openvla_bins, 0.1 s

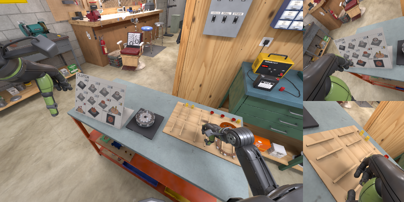R 289 203 629, -14 73 67, 5 -67 74, 16, tips 17 25 106, 17 69 108, 7 44 74, -10 40 66, -21 39 59. L -278 -9 352, 1 74 67, 22 65 -72, 96, tips 15 12 123, 21 -106 124, 4 -106 125, -13 -107 122, -28 -104 102. Base. Camera 657, 0 -74 -67

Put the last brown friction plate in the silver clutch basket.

142 134 123 127 139 137 43 128 128 128 128 128 128 128 128 128 128 128 128 128 128 128 128 128 128 128 128 128 255 128 128 128 128 128 128 128 128 128 128 128 128 128 128 128 128 128 128
